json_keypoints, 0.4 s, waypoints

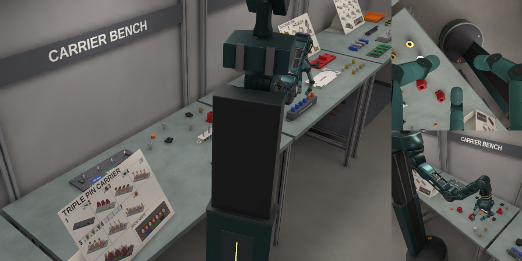R 579 -88 308, -30 -12 -95, -94 -12 31, 52, tips 0 -34 153, 30 17 153, -29 17 153. Base. Camera -1240 -235 1174, 80 29 -52, 33 -94 -1
{"arm": {"points": [614.9, -74.1, 421.7, 612.6, -84.0, 296.9, 544.9, -92.4, 319.4], "thumb": [0.0, -34.4, 152.9], "index": [29.6, 17.1, 152.5], "middle": [-29.5, 17.0, 152.8]}, "base": [0.0, 0.0, 0.000]}

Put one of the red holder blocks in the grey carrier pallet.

{"arm": {"points": [561.8, 57.8, 346.0, 577.4, 71.4, 222.4, 517.2, 33.2, 231.5], "thumb": [0.0, -34.5, 153.0], "index": [29.9, 16.7, 152.6], "middle": [-29.3, 17.4, 152.9]}}
